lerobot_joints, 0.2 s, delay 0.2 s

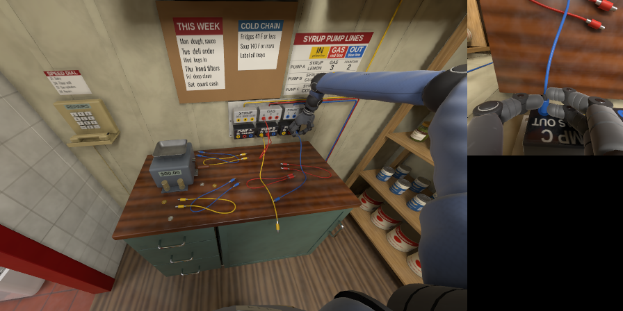R joints 106 48 -120 72 -64 10 25, 952 -551 1034, 22 0 -98, 0 100 0, 4, tips 0 -15 160, 15 10 161, -15 14 162. Torso joints 781. Base. Camera 138 -18 1606, 75 -10 -65, -13 -99 0
{"j1.pos": 105.5, "j2.pos": 48.0, "j3.pos": -120.0, "j4.pos": 71.5, "j5.pos": -64.1, "j6.pos": 9.9, "j7.pos": 25.3, "grip.pos": 3, "thumb_x.pos": 0.0, "thumb_y.pos": -14.7, "thumb_z.pos": 159.9, "index_x.pos": 15.2, "index_y.pos": 10.0, "index_z.pos": 160.5, "middle_x.pos": -15.2, "middle_y.pos": 14.2, "middle_z.pos": 162.1, "t1.pos": 781.2, "forward.pos": 0.0, "left.pos": 0.0, "turn_left.pos": 0.0}

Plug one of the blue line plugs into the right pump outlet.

{"j1.pos": 105.4, "j2.pos": 47.9, "j3.pos": -119.9, "j4.pos": 71.3, "j5.pos": -64.0, "j6.pos": 9.8, "j7.pos": 25.4, "grip.pos": 0, "thumb_x.pos": 0.0, "thumb_y.pos": 5.6, "thumb_z.pos": 145.8, "index_x.pos": 15.2, "index_y.pos": -4.7, "index_z.pos": 151.2, "middle_x.pos": -15.2, "middle_y.pos": -5.6, "middle_z.pos": 150.6, "t1.pos": 781.1, "forward.pos": 0.1, "left.pos": 0.2, "turn_left.pos": 0.0}
